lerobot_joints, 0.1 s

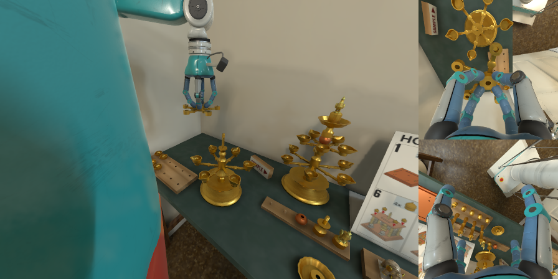R joints 64 47 -70 137 74 -94 6, 276 -150 252, 0 0 -100, -8 100 0, 126, tips 0 -73 123, 72 0 123, 0 72 123, -72 0 123. L joints 7 99 -11 122 97 -83 87, 310 463 317, -3 -1 -100, -57 -82 2, 22, tips 0 17 122, 18 0 122, 0 -18 122, -17 0 123. Torso joints 561. Base. Head 60 28. Camera 121 80 423, 44 76 -47, 87 -50 0
{"right_j1.pos": 63.6, "right_j2.pos": 46.7, "right_j3.pos": -70.0, "right_j4.pos": 136.8, "right_j5.pos": 74.5, "right_j6.pos": -93.8, "right_j7.pos": 5.5, "right_grip.pos": 100, "right_thumb_x.pos": 0.0, "right_thumb_y.pos": -72.6, "right_thumb_z.pos": 123.2, "right_index_x.pos": 72.4, "right_index_y.pos": 0.0, "right_index_z.pos": 123.3, "right_middle_x.pos": 0.0, "right_middle_y.pos": 72.4, "right_middle_z.pos": 123.3, "right_ring_x.pos": -72.4, "right_ring_y.pos": 0.0, "right_ring_z.pos": 123.3, "left_j1.pos": 7.4, "left_j2.pos": 99.5, "left_j3.pos": -10.8, "left_j4.pos": 121.6, "left_j5.pos": 97.4, "left_j6.pos": -83.0, "left_j7.pos": 86.9, "left_grip.pos": 17, "left_thumb_x.pos": 0.0, "left_thumb_y.pos": 17.3, "left_thumb_z.pos": 122.4, "left_index_x.pos": 17.6, "left_index_y.pos": 0.0, "left_index_z.pos": 122.5, "left_middle_x.pos": 0.0, "left_middle_y.pos": -17.7, "left_middle_z.pos": 121.9, "left_ring_x.pos": -17.3, "left_ring_y.pos": 0.0, "left_ring_z.pos": 122.8, "t1.pos": 561.0, "forward.pos": 0.0, "left.pos": 0.0, "turn_left.pos": 0.0, "pan.pos": 60.1, "tilt.pos": 28.2}

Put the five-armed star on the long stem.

{"right_j1.pos": 63.8, "right_j2.pos": 46.7, "right_j3.pos": -69.8, "right_j4.pos": 136.9, "right_j5.pos": 74.8, "right_j6.pos": -93.9, "right_j7.pos": 5.6, "right_grip.pos": 100, "right_thumb_x.pos": 0.0, "right_thumb_y.pos": -72.5, "right_thumb_z.pos": 123.2, "right_index_x.pos": 72.3, "right_index_y.pos": 0.0, "right_index_z.pos": 123.3, "right_middle_x.pos": 0.0, "right_middle_y.pos": 72.3, "right_middle_z.pos": 123.3, "right_ring_x.pos": -72.3, "right_ring_y.pos": 0.0, "right_ring_z.pos": 123.3, "left_j1.pos": 17.5, "left_j2.pos": 98.1, "left_j3.pos": -19.6, "left_j4.pos": 122.5, "left_j5.pos": 96.8, "left_j6.pos": -84.1, "left_j7.pos": 89.9, "left_grip.pos": 6, "left_thumb_x.pos": 0.0, "left_thumb_y.pos": 1.6, "left_thumb_z.pos": 114.4, "left_index_x.pos": -4.4, "left_index_y.pos": 4.0, "left_index_z.pos": 110.5, "left_middle_x.pos": 0.0, "left_middle_y.pos": 3.8, "left_middle_z.pos": 109.4, "left_ring_x.pos": 5.7, "left_ring_y.pos": 4.0, "left_ring_z.pos": 109.8, "t1.pos": 559.0, "forward.pos": -0.1, "left.pos": 0.0, "turn_left.pos": 0.0, "pan.pos": 60.0, "tilt.pos": 28.2}
